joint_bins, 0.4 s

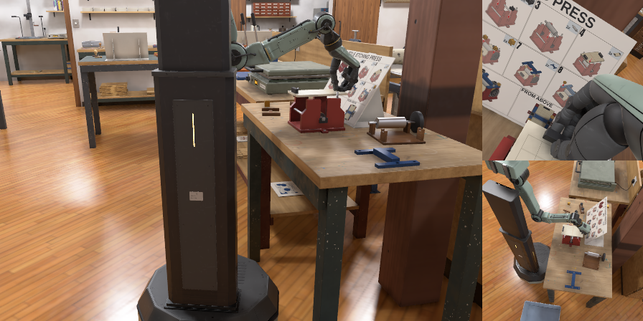R joints 84 9 107 10 -87 -4, 199 -501 1035, 9 14 -99, 26 -96 -12, 7, tips 18 42 148, 30 67 149, 8 71 149, -14 52 67. Torso joints 839. Base. Camera -1507 -285 1300, 94 9 -32, 10 -100 0

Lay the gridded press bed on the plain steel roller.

128 127 125 128 132 127 0 129 128 128 128 128 128 128 128 128 128 128 128 128 128 128 128
